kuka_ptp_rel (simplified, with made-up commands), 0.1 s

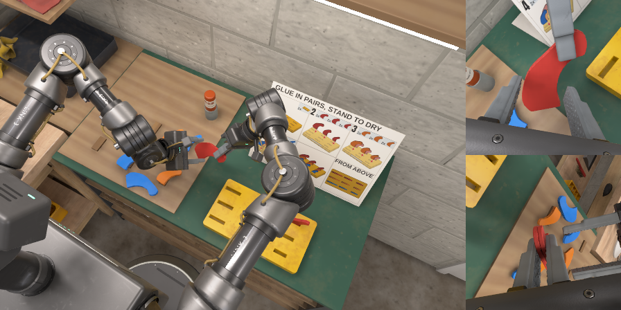R joints 98 10 -112 61 -69 60 89, 542 -61 179, -50 48 -72, -64 36 68, 9. L joints 104 8 -109 124 -63 -44 -44, 520 -3 185, 64 -34 -69, -74 -51 -44, 52. Torso joints 775. Base. Camera 160 -327 1116, 38 22 -90, 51 -86 1

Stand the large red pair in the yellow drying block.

R: PTP_REL {A1 0.62, A2 0.29, A3 -0.29, A4 1.42, A5 -0.04, A6 -1.37, A7 -0.73}
R: GRIP(7.6)
L: PTP_REL {A1 0.24, A2 -0.36, A3 -0.16, A4 0.16, A5 -1.42, A6 2.29, A7 4.02}
